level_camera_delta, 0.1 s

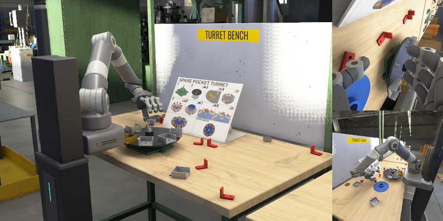R -83 502 2009, 42 50 -76, 24 -86 -44, 67, tips 0 -47 176, 30 43 178, 0 44 178, -30 44 178. Base. Camera 1450, -1 23 97, 100 3 0

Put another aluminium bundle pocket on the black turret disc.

R493471512504499502499t500500500i500500500m500500500r500500500 B500500500
